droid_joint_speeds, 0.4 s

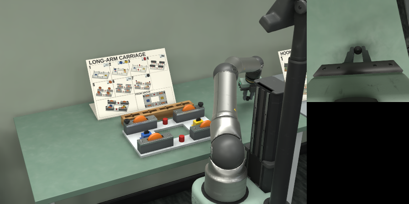R joints 116 66 -43 52 54 60 131, -463 -573 42, -11 -30 -95, -96 29 2, 24. Torso joints 466. Base. Camera 704 950 959, -35 -82 -45, -92 40 -3

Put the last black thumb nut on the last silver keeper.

[-0.43, -0.53, 0.05, 0.92, -0.19, -0.15, -0.75, 0.88, 0.000, 0.000, 0.000, 0.000]
